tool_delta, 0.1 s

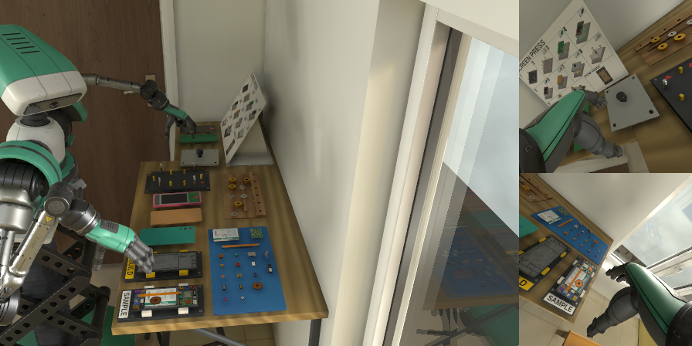R -297 732 872, 0 100 0, 99 0 14, 96, tips 15 -12 123, 21 106 124, 4 106 125, -13 107 122, -28 104 102. L -296 809 1757, 0 100 0, -97 0 -26, 84, tips 15 3 125, 23 -96 125, 6 -96 125, -10 -40 66, -22 -39 60. Base. Camera 1761, 1 48 88, 100 -3 0

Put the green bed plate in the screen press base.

R500500500 L483490500500500480499t500500500i500501500m500500500r500500500l501499500 B500500500
